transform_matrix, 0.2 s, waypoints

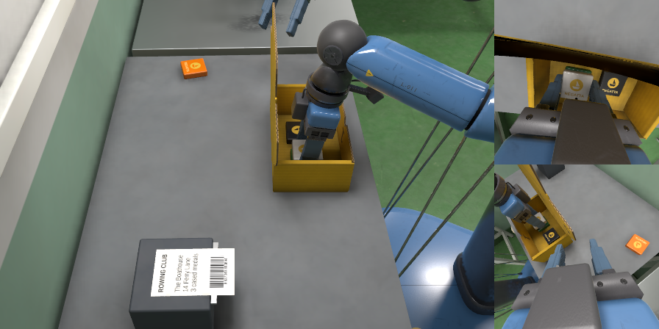R 444 -183 959, 36 66 -66, 88 -48 0, 50. L 398 48 844, 17 0 -99, -2 -100 0, 53. Base. Camera 505 714 1504, 0 -69 -73, -100 1 -1
right matrix: 0.315 0.878 0.360 0.444 0.578 -0.478 0.661 -0.183 0.752 0.000 -0.659 0.959; gripper: 0.050
left matrix: 0.986 -0.020 0.168 0.398 -0.021 -1.000 0.001 0.048 0.168 -0.004 -0.986 0.844; gripper: 0.053
base: 0.000 0.000 0.000

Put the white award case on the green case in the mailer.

left matrix: 0.984 -0.020 0.177 0.398 -0.021 -1.000 0.001 0.048 0.177 -0.004 -0.984 0.835; gripper: 0.068
